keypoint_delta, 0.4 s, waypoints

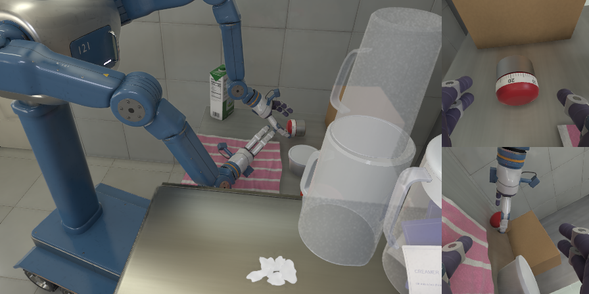R 128 627 832, 60 -4 80, 33 -90 -29, 108, tips 0 -63 145, 12 62 147, -12 62 147. L 246 663 1004, 80 59 -2, -13 14 -98, 106, tips 0 62 146, 12 -61 147, -12 -61 147. Camera 717, 0 61 79, 100 -1 0

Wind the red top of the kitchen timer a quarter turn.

R500500500500499501501500501t500500500i500500500m500500500 L501509496511491519500492494t500489500i500510500m500510500
